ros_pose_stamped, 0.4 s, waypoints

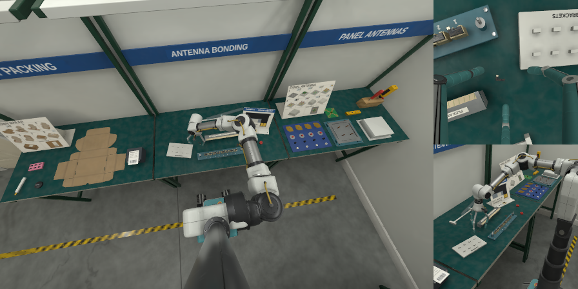R 598 67 48, -3 9 -100, 74 67 4, 100, tips 0 -56 200, 49 28 199, -49 28 199. Base. Camera 40 -12 1160, 41 -6 -91, -16 -99 0
pose: {position: {x: 0.5983, y: 0.0673, z: 0.0483}, orientation: {x: -0.407, y: -0.912, z: -0.034, w: 0.030}}
gripper: {position: 0.1003}
thumb: {thumb_x: 0.0000, thumb_y: -0.0565, thumb_z: 0.1996}
index: {index_x: 0.0492, index_y: 0.0281, index_z: 0.1992}
middle: {middle_x: -0.0489, middle_y: 0.0282, middle_z: 0.1992}
base: {forward: 0.0000, left: 0.0000, turn_left: 0.000}

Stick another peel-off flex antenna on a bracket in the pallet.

pose: {position: {x: 0.6198, y: 0.0944, z: 0.0491}, orientation: {x: -0.186, y: -0.971, z: -0.151, w: -0.013}}
gripper: {position: 0.1002}
thumb: {thumb_x: 0.0000, thumb_y: -0.0567, thumb_z: 0.1996}
index: {index_x: 0.0493, index_y: 0.0281, index_z: 0.1991}
middle: {middle_x: -0.0491, middle_y: 0.0282, middle_z: 0.1991}
base: {forward: 0.0001, left: 0.0001, turn_left: 0.000}
